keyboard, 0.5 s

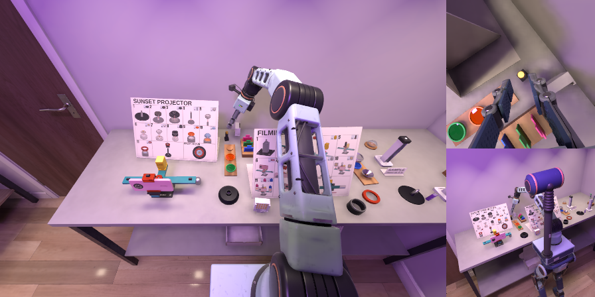R 43 566 738, -34 93 13, 38 0 93, 30. Base. Head 0 46. Camera 695, 0 72 70, 100 0 0

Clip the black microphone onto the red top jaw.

> a14 f35 w8
